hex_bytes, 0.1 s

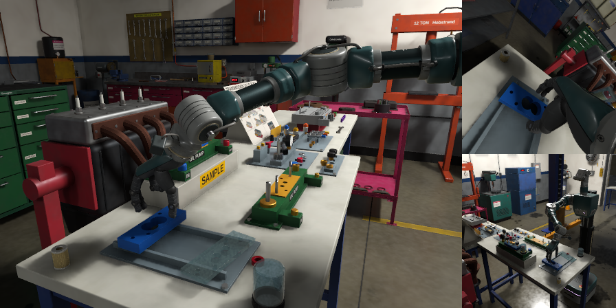R -161 311 648, 1 100 0, -90 1 43, 66, tips 15 6 125, 23 88 126, 7 87 125, -10 40 66, -21 39 60. Base. Camera 392, 0 28 96, 100 1 0

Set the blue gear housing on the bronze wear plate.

7F682284D81281881E4E0800800800800800800800800800800800800800800800800800800
